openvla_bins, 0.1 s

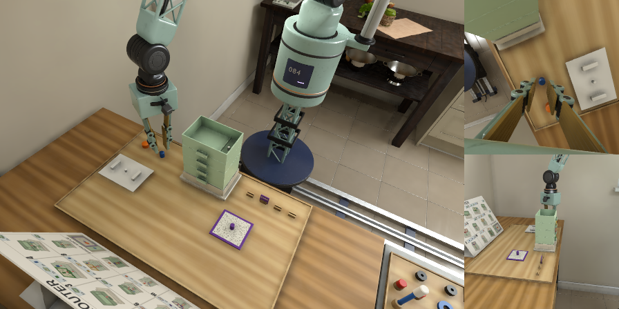R -252 -36 981, -9 68 73, -84 34 -42, 28. Base. Camera 784, 9 -67 -73

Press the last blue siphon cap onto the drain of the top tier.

128 128 128 128 128 128 40 128 128 128
